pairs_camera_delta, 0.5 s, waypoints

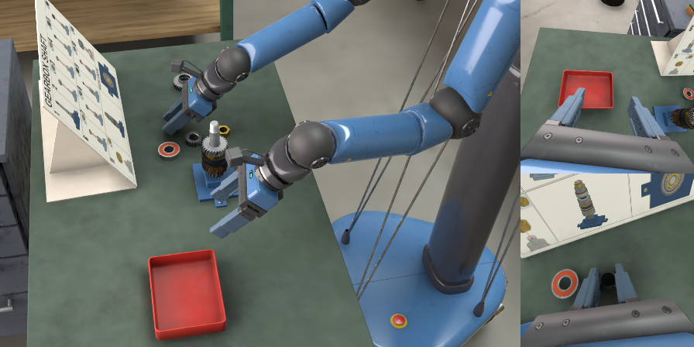R -210 -118 1668, -69 54 48, -9 -72 69, 28. L -71 69 1270, -69 52 51, -3 -72 69, 74. Base. Camera 1155, 3 -69 -72

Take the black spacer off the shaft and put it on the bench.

R: position x=+1 y=+5 z=+3 rotation rx=+0.1 ry=-0.1 rz=+0.2 grip=+15 | L: position x=+0 y=+0 z=+0 rotation rx=+0.0 ry=+0.0 rz=+0.0 | base forward=+0 left=+0 turn_left=+0.0
